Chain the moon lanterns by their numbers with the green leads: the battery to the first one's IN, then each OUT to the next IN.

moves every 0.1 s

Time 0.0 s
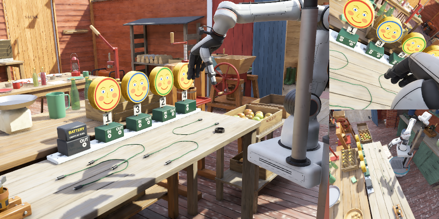C515 R537558602499600500449499586136t521485675i530648677m506649678r482650673l460647646e661501588

R501499501
Ri499500500m500498500
Ri497500500m500473498r500485502l500497502
R501500500i494500500m501437479r501441491l502469509
Ri493500499m502424446r502417458l509424494
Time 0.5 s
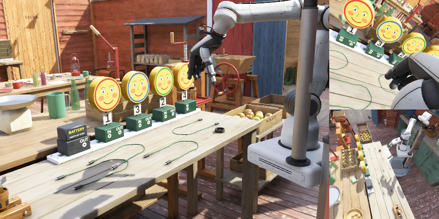C515 R537558602499600500449499586126t521485675i526648677m506615673r482624674l461637651e661501588

Rm503447440r503432425l510415454
Rm502479459r502471436l506448436
Rm501496485r501495468l501487452
Rm500499491l500501483
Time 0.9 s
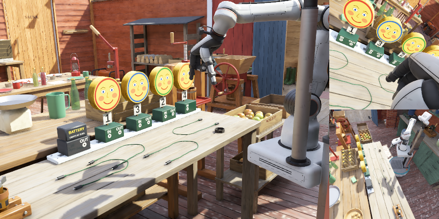C515 R537558602499600500449499586097t521484675i522643678m509562612r485557597l469554593e661501588

Rm500500493r501500497l501500495
Rl501500497 B500503500
Rl501500497 B500512500
Rl501501498 B500524499
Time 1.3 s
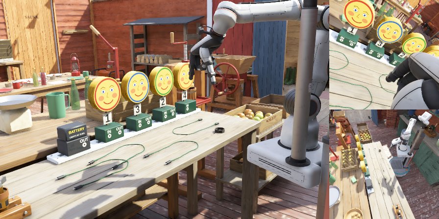C515 R536558602499600500449499586097t521484675i522643678m509562605r486557594l470554587e659501587

Rl501501498 B500537499
B500547499
Rl500501499 B500555499
B499560499
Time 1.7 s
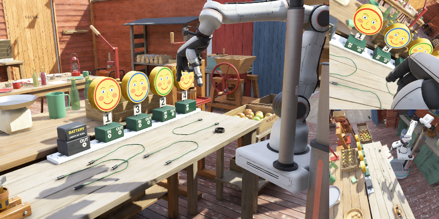C515 R522558594499600500449499586097t521484675i522643678m509562605r486557594l470555585e643501577

B499564499
B500566498
B500564498
B500560499
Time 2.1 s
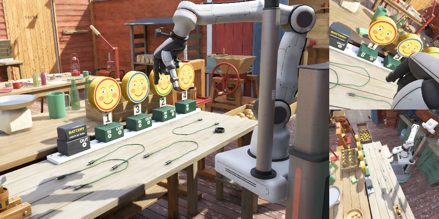C515 R495558578499600500450499587097t521484675i522643678m509562605r486557594l470556585e619501563

B500554499
B500546499
B500537499
B500526500
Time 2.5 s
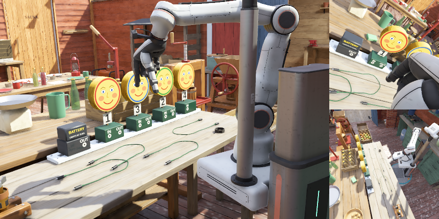C515 R477558568500600500450499587097t521484675i522643678m509562605r486557594l470556585e601501553

B500514500
hold
hold
hold
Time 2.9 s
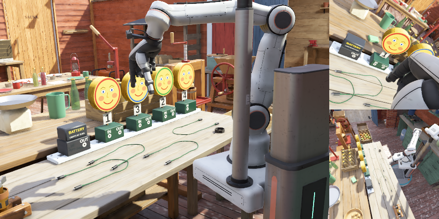C515 R475558567499600500450499587097t521484675i522643678m509562605r486557594l470556585e598501551

hold
hold
hold
hold
hold
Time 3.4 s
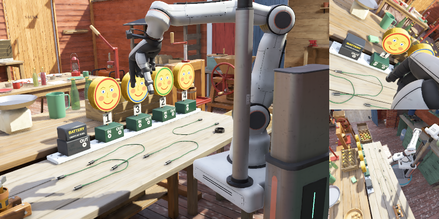C515 R474558567499600500450499587097t521484675i522643678m509562605r486557594l470556585e598501551

R501503501e500504500
R501509501e500510500
R501517500e500517500
R501522500e500520500
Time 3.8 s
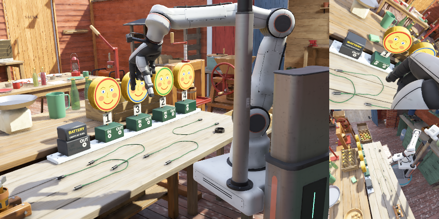C515 R474562567499600500450499587097t521484675i522643678m509562605r486557594l470556585e598504551

R501526501e500521500
R501523501e500521500
R501522501e500521500
R501520500e500521500
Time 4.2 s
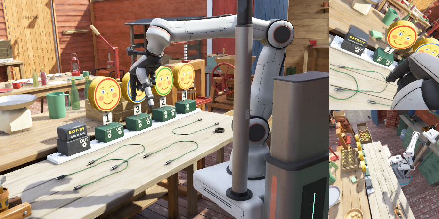C515 R474572567499600500450500587097t521484675i522643678m509562605r486557594l470556585e598514551

R501520500e500521500
R501519500e500521500
R501518501e500521500
R501519501e500521500
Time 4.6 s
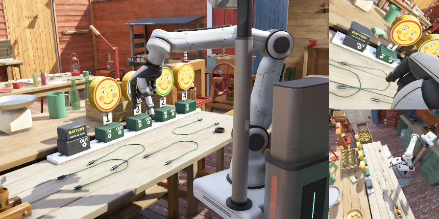C515 R474582567499600500450499587097t521484675i522643678m509562605r486557594l470556585e598523551

R501521501e500521500
R501521500e500521500
R501519500e500521500
R501514501e500521500
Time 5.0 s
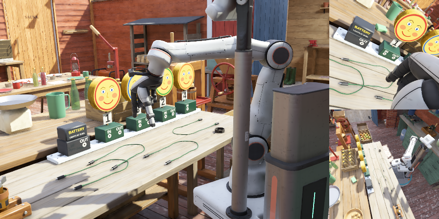C515 R474590566499600500450500587097t521484675i522643678m509562605r486557594l470556585e598532551

R501508501e500514500
hold
hold
hold
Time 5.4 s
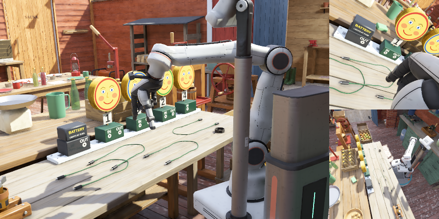C515 R474593567499600500450499587097t521484675i522643678m509562605r486557594l470556585e598535551

hold
hold
R495504504499498501500t500505501i500496500
R488508508498496503500t500511501i500491500
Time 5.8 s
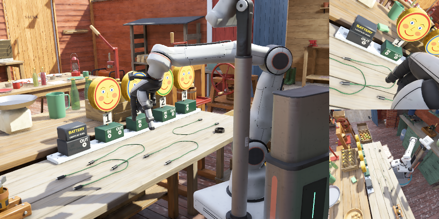C515 R472594567498600499448500586091t521488676i522638679m509562605r486557594l470556585e598535551

R481513512498495504500t500514501i500492499
R477516514497494505500t500513500i500494498
R471520517496493506500t500512500i500493499
R467522520496492507500t500513500i500488500
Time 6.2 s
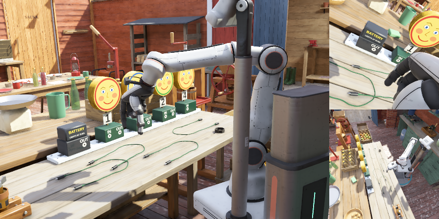C515 R460601573493600494440501580068t522505677i522628678m509562605r486557594l470556585e593534548

R465524521495491508500t500513500i500487500
R464525521494490509500t500511500i500487499
R463526522494490509500t500509498i499487490
R462525523494490509500t500509493i500488484
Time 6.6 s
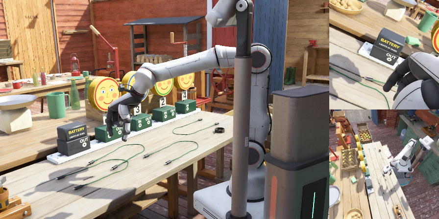C515 R446611579487598484430502571047t522518676i522611675m509562605r486557594l470556585e581533548

R463524522494490509500t500510486i502489482
R463524522493490509500t500507486i502490489
R463525523493490509500i501497495
R463525524493491508500t501506491i500498499
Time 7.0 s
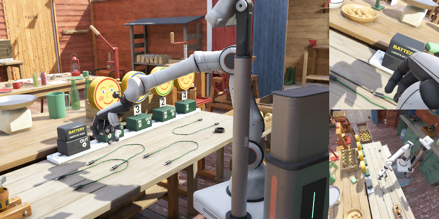C515 R426623588481593470418502557030t522529660i524598657m509562605r486557594l470556585e563534555

R466525522494492507500i500498500
R470525518494494506500
R478525513495495505500t501502499
R484524509497496505500t501502500
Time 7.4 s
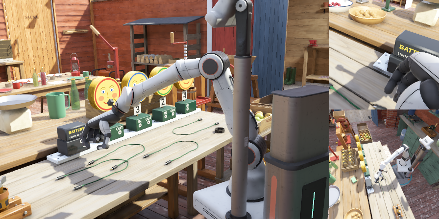C515 R415633594480590461413502549023t523534654i524596657m509562605r486557594l470556585e546540565

R491521505498498504500t501503500
R496518502
R499510501
R501502500500500501500
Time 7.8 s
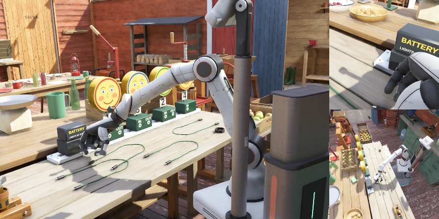C515 R412641595479588459411500546021t524537654i524596657m509562605r486557594l470556585e541543568

hold
hold
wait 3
R502498499
hold
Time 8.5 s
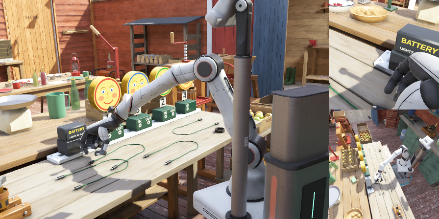C515 R412640595478588458411500546021t524537654i524596657m509562605r486557594l470556585e541543568

hold
hold
R502505501500501500500t500504500i501494500
R502511502
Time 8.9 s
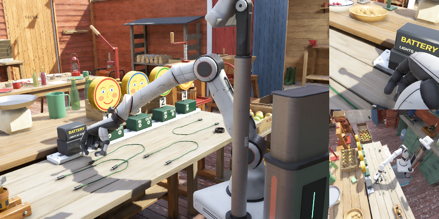C515 R413642595478588459412500547017t524539655i524593657m509562605r486557594l470556585e541543568

R502514502500501500500i501494499
R502512502500502500500t500502500i500495499
R502511502t500502500i500497500
R501510501t500503500i500498500
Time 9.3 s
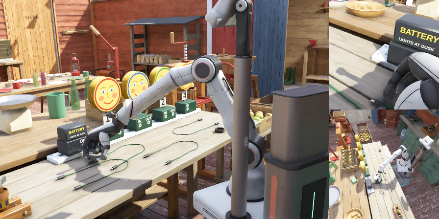C515 R413648597478588459413501549011t524542655i525588657m509562605r486557594l470556585e539544569

R501508499t500503500
R501506499t500501499i500497499
R501505500500500501500t501507497i502491496m500500497r499501497l500500497
R502504500t500501500i500499500m500500501r499500500l500499500
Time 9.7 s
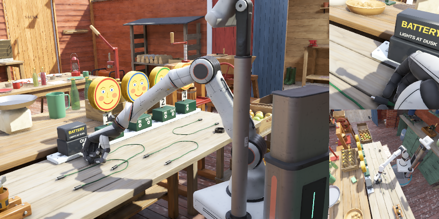C515 R412651596477588459413500548004t525547653i526583655m509562603r486557592l470556583e538545570

R502502500t501506498i501495498m500500498r500500498l500500498
Rt500498502i499504502m500500502r500500502l500500501
Rt499497502i499504502
Rt499496503i499506503
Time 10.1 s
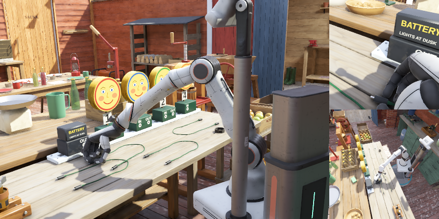C515 R413651597477588459413500549004t525548654i526585656m509561605r486557593l469555584e538545570

Ri499505502
R501501499t499503501i500499501
Rt499506500i500496500
hold
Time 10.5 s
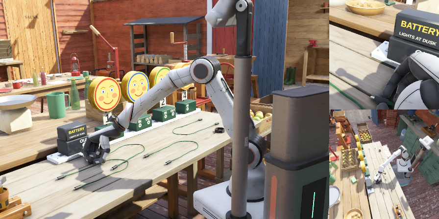C515 R413651597477588459413500549001t525551654i526584656m509561605r486557594l469556584e538545570

Ri500495500
Ri500496500
Rt500502500i500500501
Rt500501499i500498499r500500499l501500500
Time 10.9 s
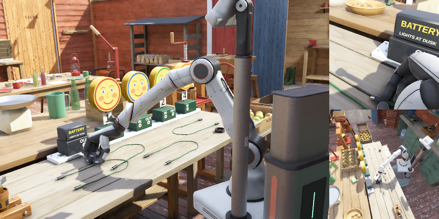C515 R413651597477588459413500549000t525552655i526582657m509561605r486557594l469556584e538545570

Rt500505497i501494497m500500496r500500496l501501497
Rt501508496i502490496l501501496
Rm500500495r500500496
Rt500508497m500500495r500500496l501501497
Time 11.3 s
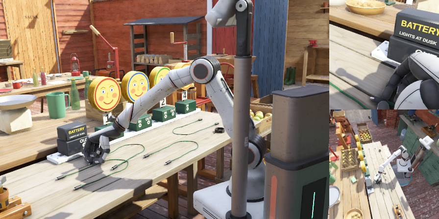C515 R413651597477588459413500549000t525553654i526580656m509561601r486557590l470556581e538545570

Ri501492496r500500496l501501497
Rm500500496r500501496l501501497
Rt500509496m500500496r500501496l500501497
hold
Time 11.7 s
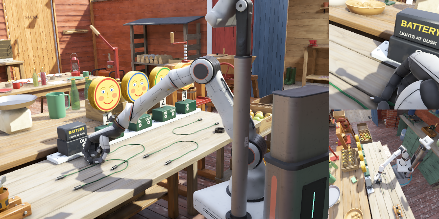C515 R413651597477588459413500549000t525553654i526580656m509562594r486558584l470558576e538545570

R501499499m500500496r500501496l500501497
R501493499
R501486500500501500500m500501497r499501497l500501497
R501482500500505500500t501506498i501494498m500502498r499502498
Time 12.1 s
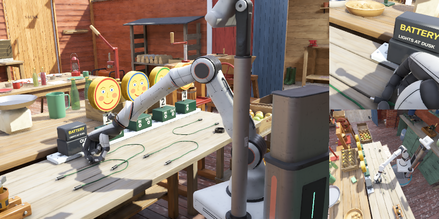C515 R413648597477588459413500550000t524553654i526580656m509562590r486559581l469559573e539544569

R502484500500509500500t501505498i501495498m500502498
R502486500500512500500t501506498r500502499
R502487500501513500500t501507497i501493497
R502489500501513499500t501508496i501492496
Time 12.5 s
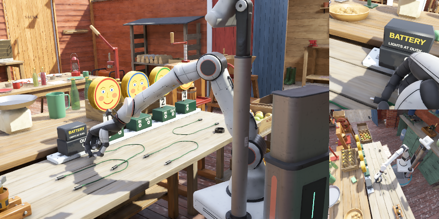C515 R413643597470588463422500563000t524553654i526580656m509564589r486561580l469560572e543541565

R503491501501513499500t501509496i502491496
R502492501501512500500
R502493501501511500500t501510496
R502495501500510500500
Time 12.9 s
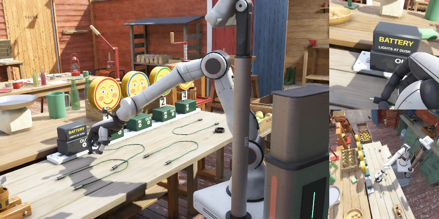C515 R413639598464588469435500576000t524553654i527579656m509564589r486561579l469560572e547539561

R502496501500510500500
R502496501500510499500
R502495502501511499500
R503496503501513500500
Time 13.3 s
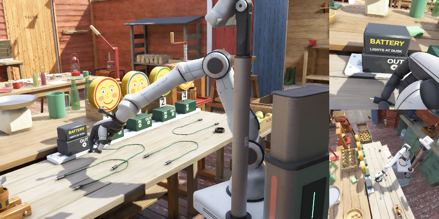C515 R413638599460588476449500586000t524553654i527579657m509564589r486561579l469560572e548539559

R503497502500515500500
R503497503500517500500
R502497504501518500500
R502497504501518499500
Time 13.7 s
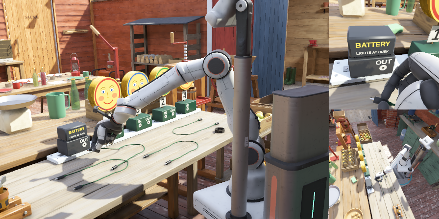C515 R414637600455588485469500595000t524553654i527579657m509564589r486561579l469560572e547539557

R502498504501519499500
R503498503501519500500
R503499503501519500500
R503499503500519500500
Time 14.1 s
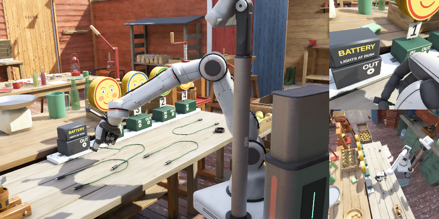C515 R414636603452588500500500600000t524553654i527579657m509564589r486561579l469560572e543540555

R502500503500519499500
R503500504500518499500
R502500503500519499500
R502500504500519499500
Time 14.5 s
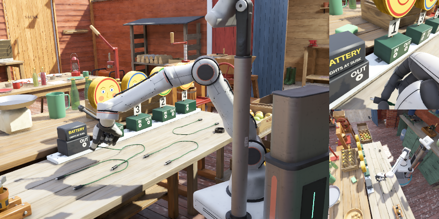C515 R415636605454588511524500597000t524553654i527579657m509564589r486561579l469560572e536543554

R500501504500519499500
R499501505500519500500
R497502506500518500500
R495503506500516500500
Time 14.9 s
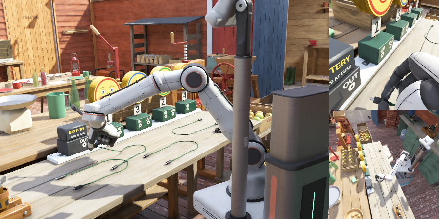C515 R414636609460588525552500585000t524553654i527579657m509564589r486561579l469560572e526550553

R494504506500514500500
R494503506500512500500
R494503507500510499500
R492503508500507500500
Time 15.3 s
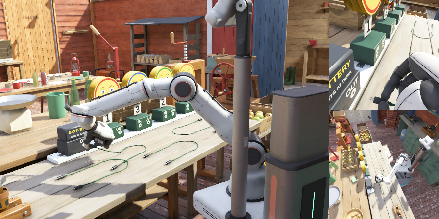C515 R411638612465589531566500575000t524553654i527579657m509564589r486561579l469560572e516558554

R493503508500504500500
R497501505
Rt502508496i501492496
R501498499501500501500t501505498i500495498
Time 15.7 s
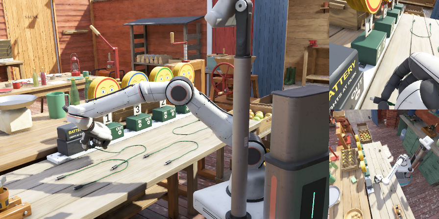C515 R409639614466589532568500573000t525553655i526579657m509564589r486561579l469560572e512562555

Rt501504498i500496498
hold
hold
R497499504
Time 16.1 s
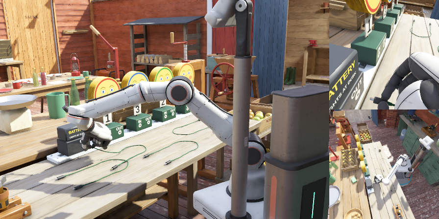C515 R409639613466588532568500573000t525552655i526580657m509564589r486561579l469560572e512562555

R493499508500501500500
R492500509
R492500508
R494499506
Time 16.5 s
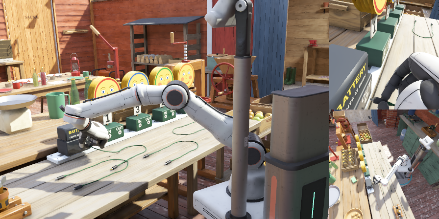C515 R405639617466588532569500572000t525552655i526580657m509564589r486561579l469560572e508567557

R497498504
R498498502
R499499502
hold
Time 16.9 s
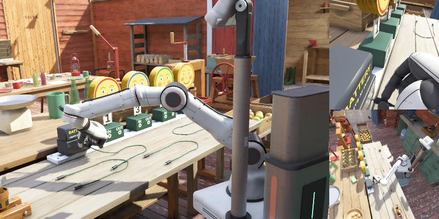C515 R404639618466588532569500573000t525553655i526580657m509564589r486561579l469560572e507568557

hold
hold
R500498500
Rt501508496i501493496m500500502r500500501l501499501
